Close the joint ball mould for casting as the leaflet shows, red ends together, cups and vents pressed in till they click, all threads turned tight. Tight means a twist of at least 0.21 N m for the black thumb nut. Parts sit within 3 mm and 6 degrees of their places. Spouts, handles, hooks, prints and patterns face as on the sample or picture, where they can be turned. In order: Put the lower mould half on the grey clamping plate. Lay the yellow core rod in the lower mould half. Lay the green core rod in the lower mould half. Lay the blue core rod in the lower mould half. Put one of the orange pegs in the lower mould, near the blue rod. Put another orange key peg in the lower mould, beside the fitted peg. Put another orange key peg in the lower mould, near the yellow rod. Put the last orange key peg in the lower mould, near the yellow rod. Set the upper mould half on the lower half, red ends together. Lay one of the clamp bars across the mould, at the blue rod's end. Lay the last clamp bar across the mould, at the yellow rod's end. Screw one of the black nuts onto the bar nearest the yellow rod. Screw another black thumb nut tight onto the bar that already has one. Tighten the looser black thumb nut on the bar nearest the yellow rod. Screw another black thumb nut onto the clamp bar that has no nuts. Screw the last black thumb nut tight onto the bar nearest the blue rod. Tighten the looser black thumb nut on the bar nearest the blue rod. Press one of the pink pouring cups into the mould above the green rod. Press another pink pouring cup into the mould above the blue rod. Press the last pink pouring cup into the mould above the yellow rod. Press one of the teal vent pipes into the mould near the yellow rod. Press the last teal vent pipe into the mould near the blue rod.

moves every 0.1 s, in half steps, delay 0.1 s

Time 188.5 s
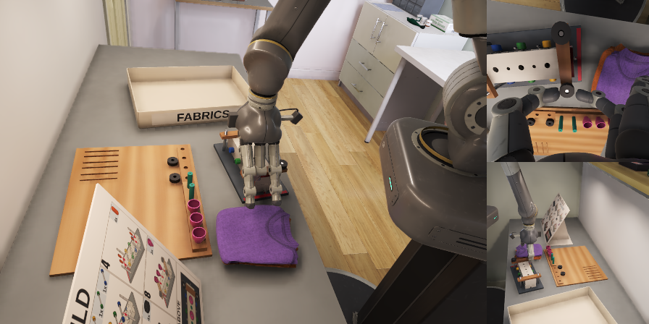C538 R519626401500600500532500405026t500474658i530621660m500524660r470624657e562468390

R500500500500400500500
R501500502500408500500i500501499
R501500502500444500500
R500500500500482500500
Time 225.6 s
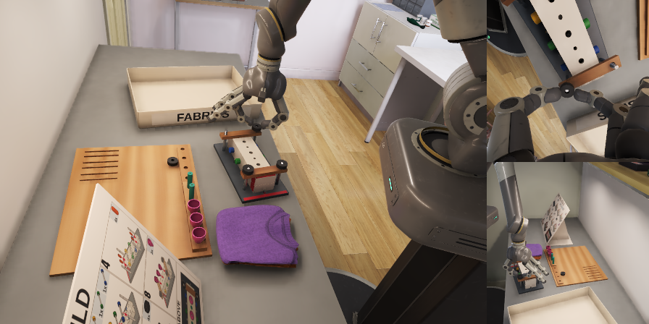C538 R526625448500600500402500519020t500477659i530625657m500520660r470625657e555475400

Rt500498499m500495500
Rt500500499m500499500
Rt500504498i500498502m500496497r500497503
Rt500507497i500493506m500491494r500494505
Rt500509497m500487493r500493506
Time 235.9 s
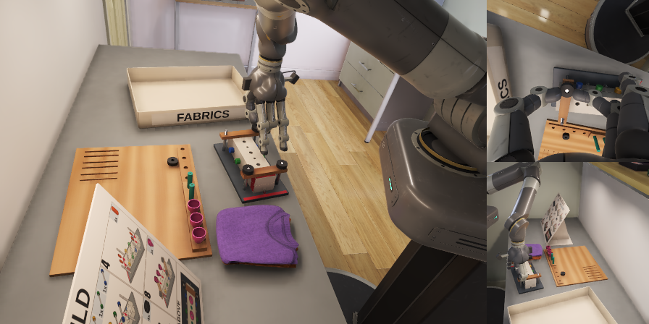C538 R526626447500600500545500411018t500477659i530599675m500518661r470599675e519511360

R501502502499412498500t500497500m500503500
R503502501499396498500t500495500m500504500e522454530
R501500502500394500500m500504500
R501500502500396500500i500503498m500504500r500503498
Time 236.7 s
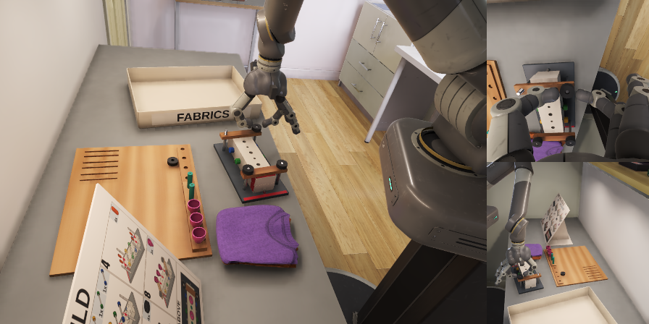C538 R526626448500600500593500536027t500473658i530613666m500524660r470611667e530493373

R501500502500396500500i500508494r500511492
R501500502500396500500i500503497
R498498501500398500500i500504496r500503497
R497498499500398500500i500502498e532478533
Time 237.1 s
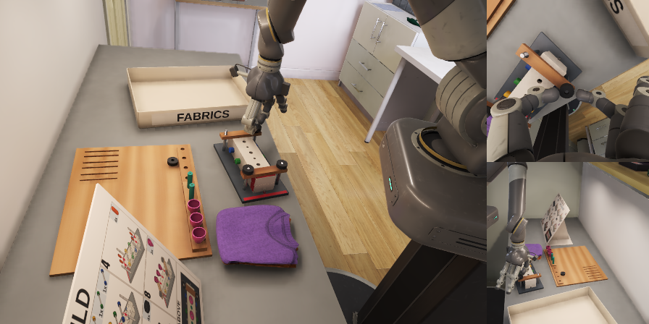C538 R526626448500600500538500592027t500473658i530623659m500524660r470623658e538484382

R500500500500396500500
R500500500500396500500
R500500500500398500500
R499500498499398498500
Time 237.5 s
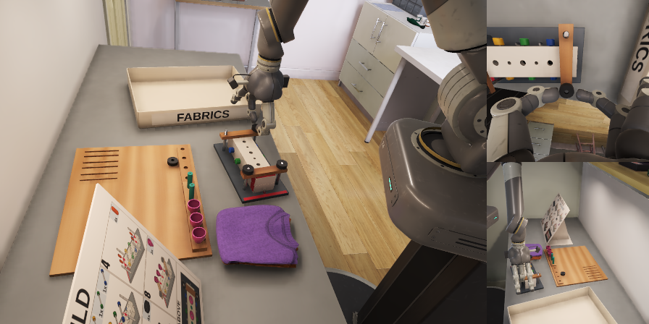C538 R526626448500600500460500592027t500473658i530624657m500524660r470625657e545479390

R499500498499396498500
R500500500500398500500
R500498500498406501500
R500498500500442500500
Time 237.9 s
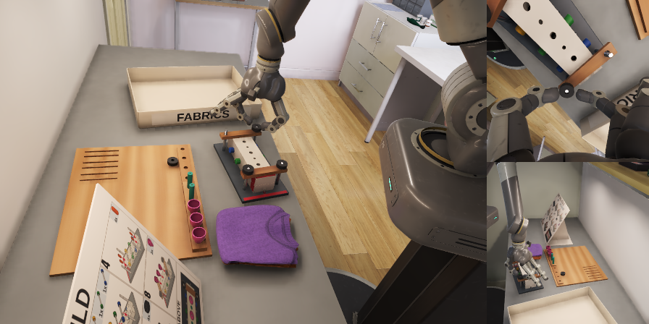C538 R526626448500600500406500535027t500473658i530624657m500524660r470625657e552476397

R498500501500480500500
hold
hold
Rt500504500m500496500
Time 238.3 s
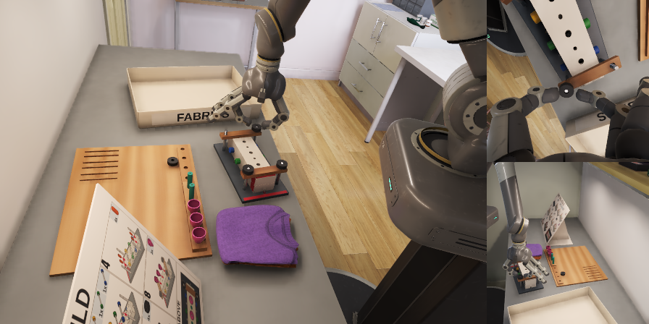C538 R525626448500600500402500518027t500473658i530624657m500524660r470625657e555475400

Rt500505500m500495500
Rm500495500
Rt500499500m500495500
Rm500495500
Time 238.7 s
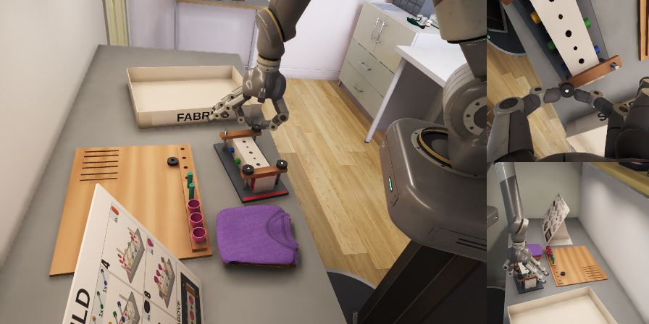C538 R526626448500600500402500519020t500476658i530624657m500519660r470625657e554475400

Rm500495500
Rt500501500m500499500
R502500499t500504498i500498502m500495497r500497502
Rt500507497i500493506m500491494r500493506
Rt500509496m500487492r500493506
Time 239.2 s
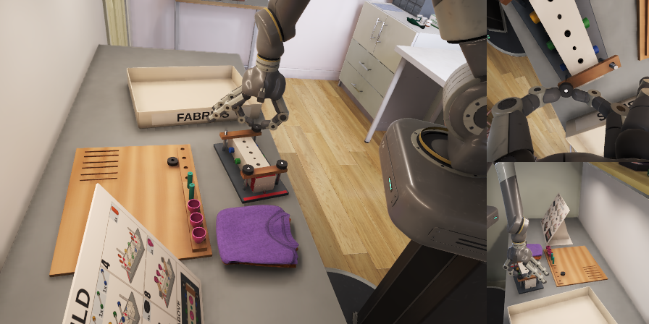C538 R525626448500600500402500519018t500475658i530624657m500517661r470624657e554475400

R502500499500508500500i500492506r500492506e493502492
R502500499500546500500t500509496i500492506m500485492r500492506
R500500500500586500500i500492506r500492506
R500500500500604500500i500492505r500492505
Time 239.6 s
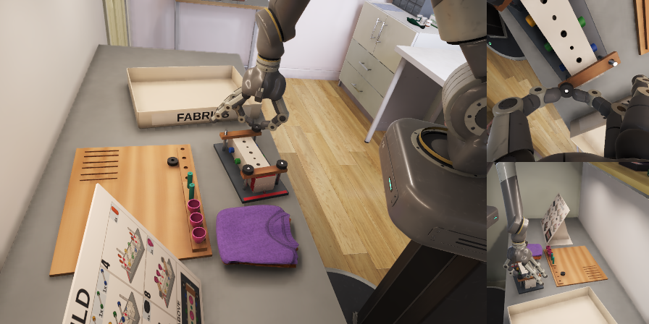C538 R526626448500600500406500533018t500476658i530615664m500517660r470615664e553476398

R502500499500606500500t500509496i500492505r500492505
R502500499500604500500i500492505r500492505
R502500499500604500500i500492505r500492505
R500500500502604499500i500492504r500492505e463522459
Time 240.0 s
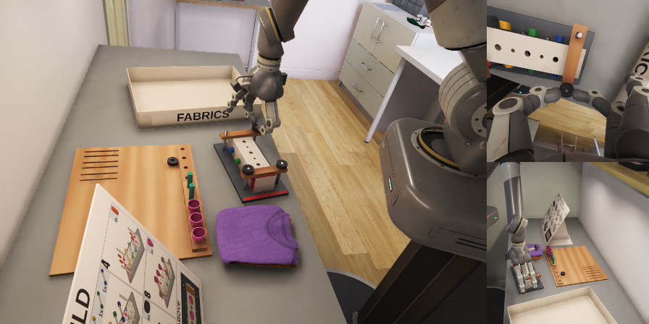C538 R526626448500600499459501591018t500476658i530606671m500517661r470606670e546479391

R500502500502604499500r500493504
R499502498500606500500
R499500498500606500500i500496502
R499502498500604500500
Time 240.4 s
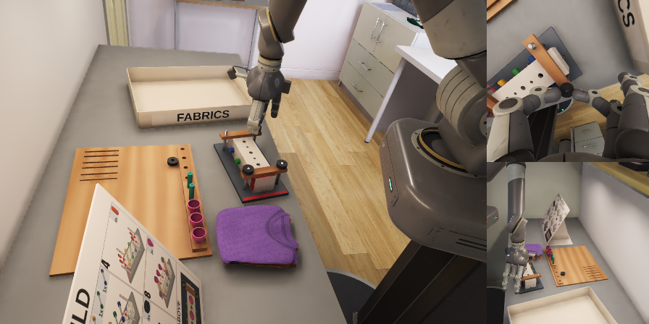C538 R526626448500600500539500592018t500476658i530598675m500518661r470598675e539484383

R499502498500604500500e460540455
R499502498500604500500
R497502499501604497500
R497502499499606498500
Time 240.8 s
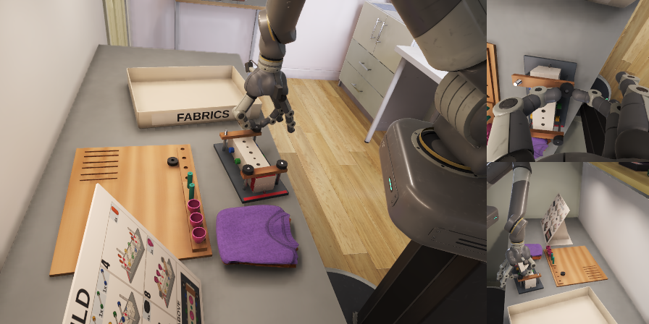C538 R527626448499600500594501535018t500477658i530595676m500518661r470597676e531492374

R498502501500606500500
R498502501500604500500
R498502501500604500500
R498502501500606500500
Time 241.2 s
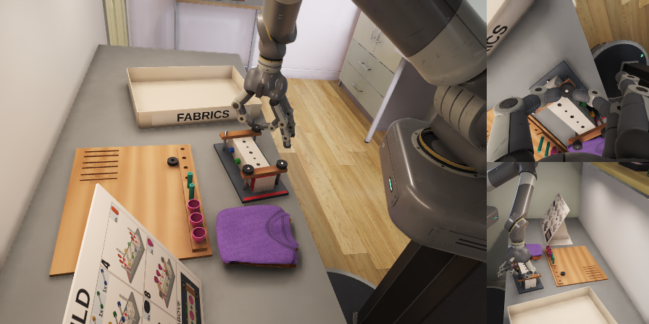C538 R527626447500600500590500456018t500477658i530595676m500518661r470597676e523502365

R498502501500598500500
R498502501500560500500
hold
hold
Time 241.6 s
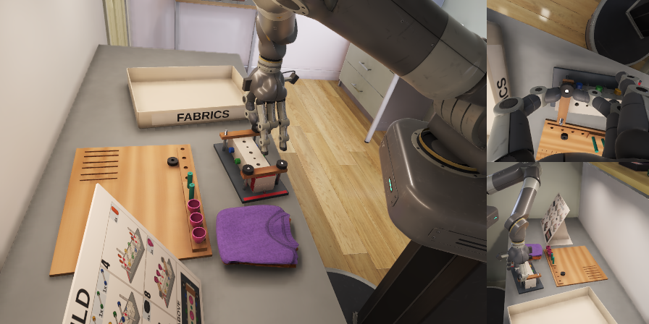C538 R526626447500600500543500410018t500477658i530595676m500518661r470597676e519512359

hold
R500500500500500500500
hold
hold
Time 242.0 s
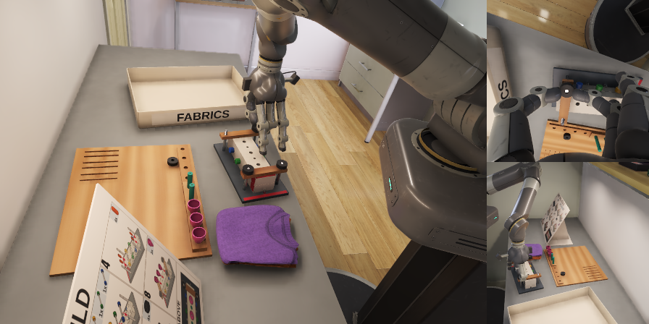C538 R526626447499600500542501409018t500477658i530595676m500518661r470597676e519512359

hold
R500500500500500500500
hold
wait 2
R500500500499492498500t500506497m500489495
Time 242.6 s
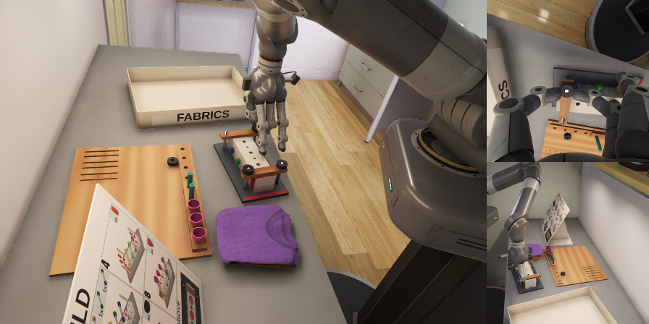C538 R526626447499600500541501409018t500477659i530595676m500518661r470597676e519512359

R499502503499480498500t500502499m500497499
R501502502500448500500t500499500m500501500
R501502502500416500500t500497500m500502500
R501502502499400498500t500495500m500503500
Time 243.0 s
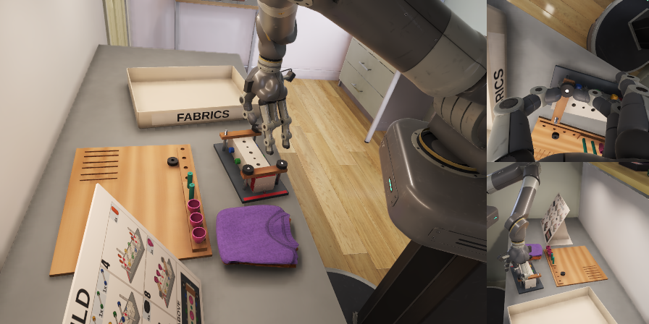C538 R526626447499600500564501423019t500477658i530595676m500519661r470597676e520510361

R501500502499398498500t500494500i500502499m500505499r500502499
R501500502500400500500t500498500i500515492m500505499r500514492
R503500501500400500500i500519489r500520487
R503500501500402500500t500502500i500519489m500501500r500520487
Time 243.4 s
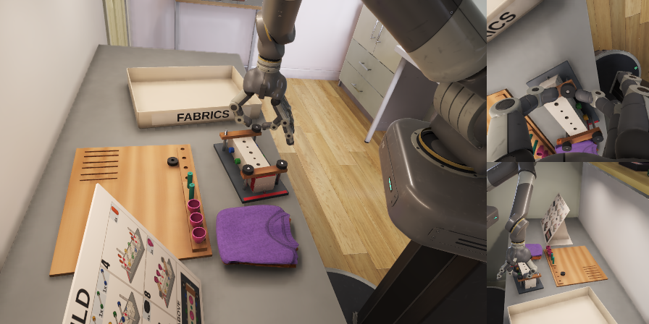C538 R526626448500600500600500491028t500472658i530602673m500524660r470604672e525498368

R501500502500402500500i500515489r500514490
R498498501500402500500i500512491m500499500r500509492
R498498501500402500500i500508493r500505495
R500500500500402500500r500503497
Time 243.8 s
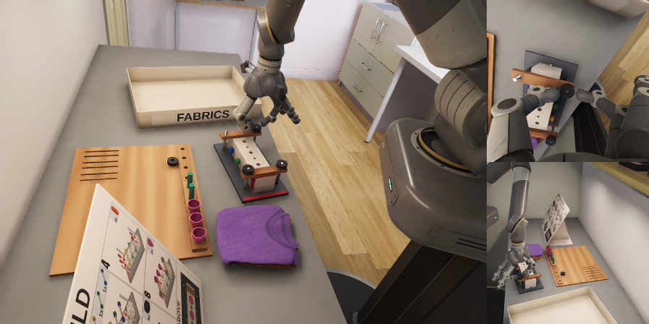C538 R526626448500600500578500563027t500474658i530621660m500524660r470621660e533489376

R500500500500408500500i500503498r500505496
R498498501500444500500
R500498500500482500500
hold
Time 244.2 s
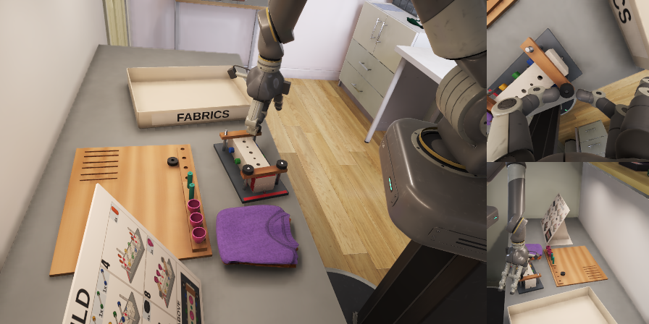C538 R526626448500600500534500594027t500474658i530625657m500524660r470624658e539483383

hold
Rt500504500m500496500
Rt500505500m500495500
Rm500495500
Rt500499500m500495500
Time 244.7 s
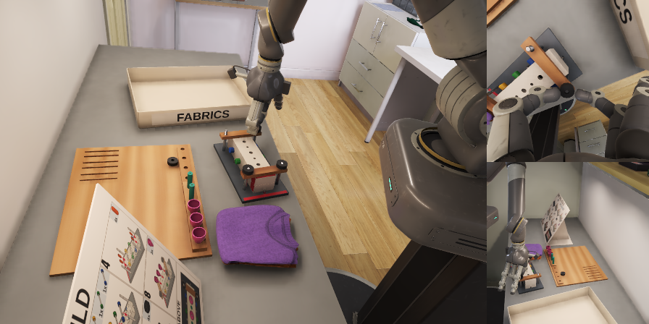C538 R526626448500600500534500594022t500476658i530624658m500522660r470625657e539483383

Rm500495500
Rt500501498m500497498r500499500
Rt500505497i500498502m500493496r500496503
Rt500509495i500494505m500489493r500493506
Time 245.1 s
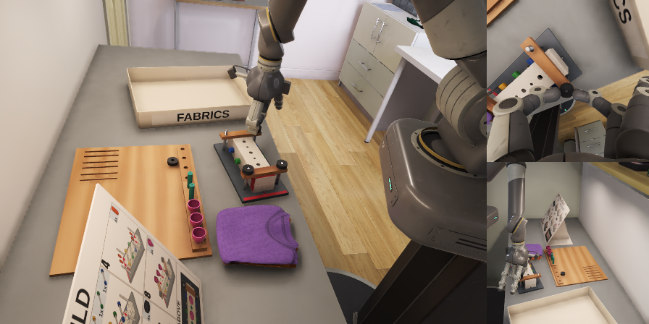C538 R526626448500600500534500594019t500476658i530623658m500518660r470624658e539483383

R500500500500508500500i500490508m500488493r500492506
R500500500498544501500t500510496i500491507m500486493r500492506e480516480
R500500500500582500500i500492506r500492506
R499500498500598500500i500492505r500492505
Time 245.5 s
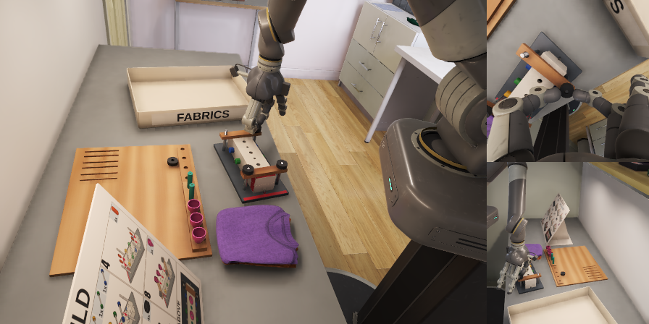C538 R526626448500600500555500583019t500476658i530614666m500518660r470615664e537485382

R499500498500602500500i500492505r500492505
R500502500500602500500i500493505r500492505
R499502498500600500500i500492504r500492505
R499502498500600500500i500495503r500492505
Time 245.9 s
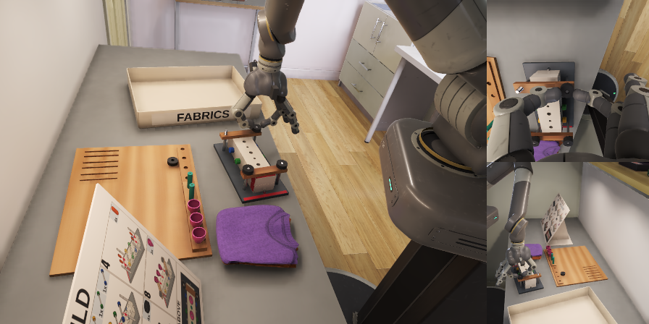C538 R526626448500600500598500520019t500477659i530607671m500519661r470606670e530492373

R499502498500600500500i500499500r500491504
R499502498500602500500i500497501r500493504
R499502498500602500500
R497502499499600498500
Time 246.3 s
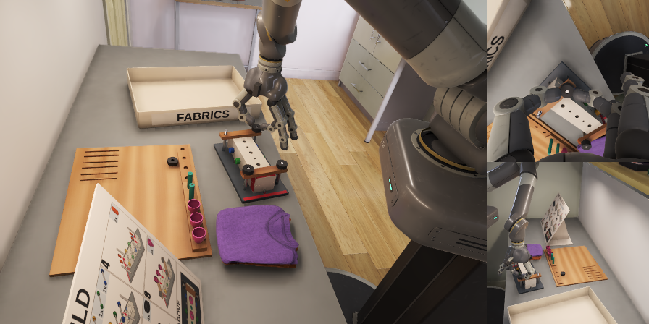C538 R526626448500600500583501445019t500477659i530601674m500519661r470597675e523502365

R497502499498594501500i500496502r500498501
R498502501500558500500
R498502501500518500500
hold
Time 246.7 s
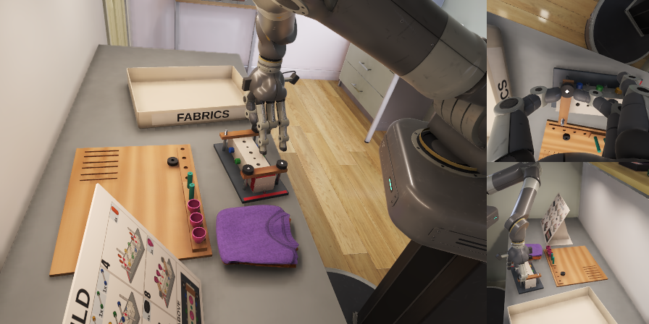C538 R526626448500600500542500409019t500477659i530597676m500519661r470595677e519512360

hold
R500500500500500500500
hold
hold
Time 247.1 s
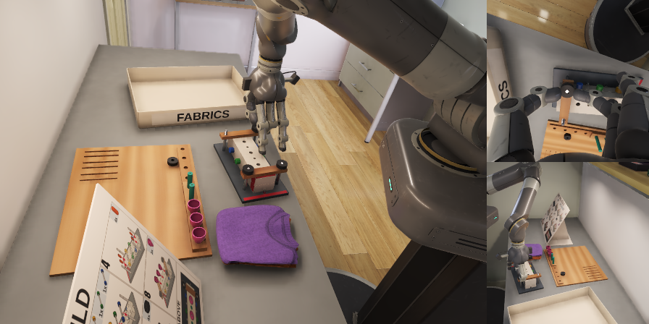C538 R526626447500600500541500409019t500477659i530596676m500519661r470594677e519512360

hold
Rt500505497i500499500m500491495
R498500501500498500500t500501499i500499500m500498499
Rt500499500i500501500m500501500
Rt500497500i500501500m500503500
Rt500495500m500504500
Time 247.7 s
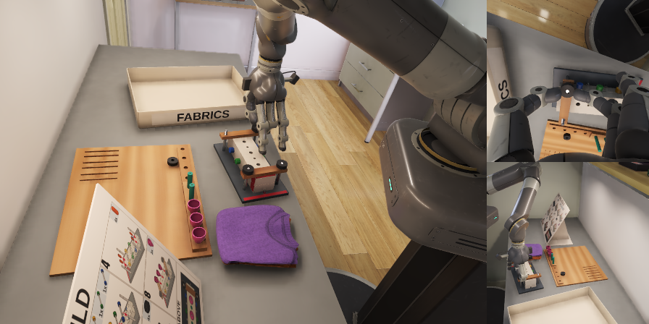C538 R526626448500600500542500409019t500477658i530596676m500520661r470594677e519512360

Rt500494500i500505497m500507500r500506497
Rt500496500i500515491m500505500r500517491
Ri500520487r500521487
Rt500500499i500518488m500501499r500520486
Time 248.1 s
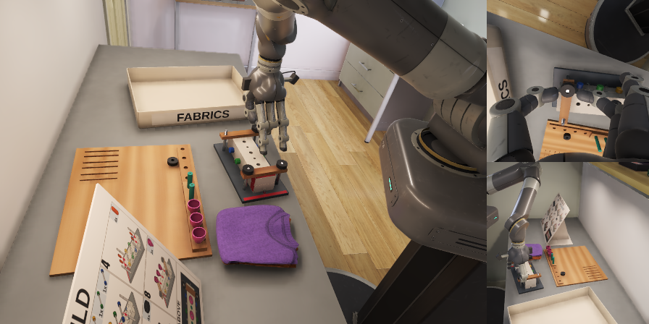C538 R526626448500600500542500409031t500472658i530604672m500526661r470604672e519512360

Ri500515489m500500499r500513490
Rt500501500r500510492
Ri500507495r500506495
R500492500r500504497
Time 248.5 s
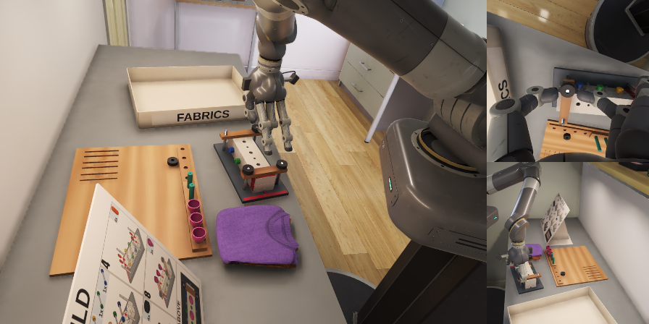C538 R526626448500600500542500409030t500472658i530622659m500526660r470621660e519512360

R499478498500498500500
R492470495500486500500
R476470488499464498500
R464474484499444498500
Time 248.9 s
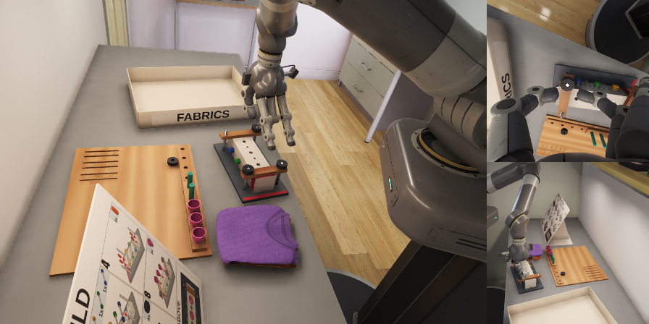C538 R525621447500600500550500413030t500472658i530625657m500526660r470624657e520509359

R458482480500434500500
R457488478500432500500
R455492478500434500500
R455494478500434500500
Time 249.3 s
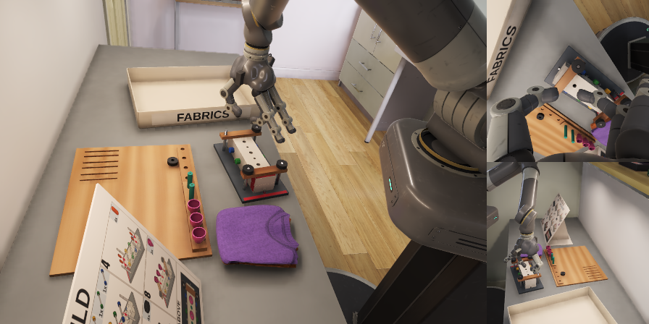C538 R515617442500600500586500448030t500472658i530625657m500526660r470624657e525501357

R457496478500432500500
R455498478500432500500
R455500478500434500500
R455500478500434500500
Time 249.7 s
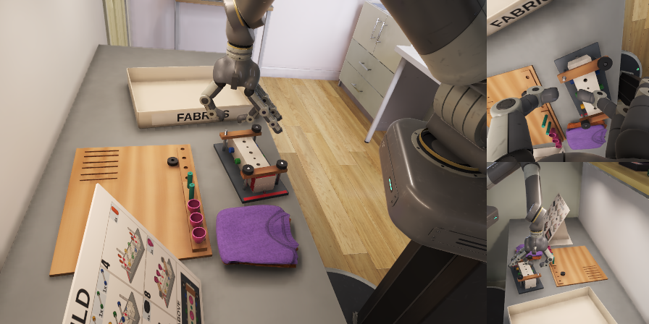C538 R505617437501600500600499498030t500472658i530625657m500526660r470624657e529495357

R457502478500434500500
R457504478500434500500
R455506478500434500500
R455506478500434500500
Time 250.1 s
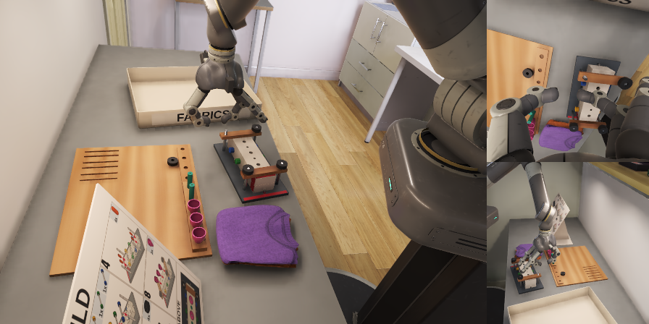C538 R496618432501600501587499549030t500472658i530625657m500526660r470624657e531492359

R457508478500434500500
R457510478500432500500
R457512478500432500500
R457516478500434500500
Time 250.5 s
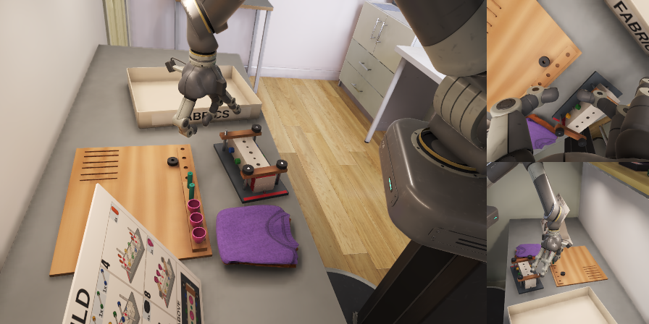C538 R486620427501600501551498586030t500472658i530625657m500526660r470624657e531491362

R455520478500434500500
R458526480500436500500e488514513
R461532481501440502500e486518514
R465538481499448503500e485520516
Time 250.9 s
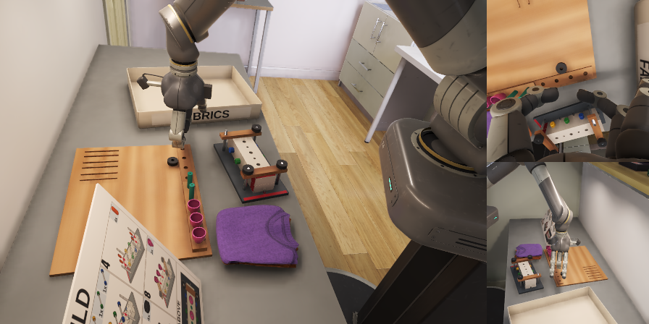C538 R476625423501600502502498600030t500472658i530625657m500526660r470624657e529493365

R475542486498462501500
R486542492500476500500
R494530496501490502500
R498516501
